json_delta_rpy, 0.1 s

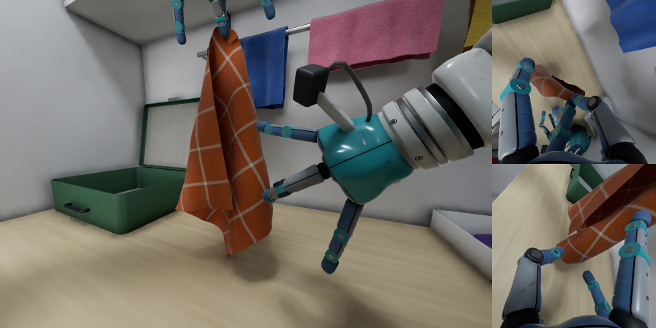R 399 -7 991, 53 67 -52, 79 -61 1, 43, tips 0 -28 124, 93 0 111, 0 29 123, -96 0 108. L 476 93 1240, 54 -15 -83, 84 6 54, 0, tips 0 4 123, 76 0 121, 0 -3 127, -75 0 122. Base. Head 8 8. Camera 169 13 1058, 98 14 -14, 14 -99 0

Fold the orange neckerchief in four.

{"right": {"position": {"x": -0.6, "y": 10.7, "z": -2.1}, "rotation": {"roll": 1.0, "pitch": -2.0, "yaw": 0.5}}}
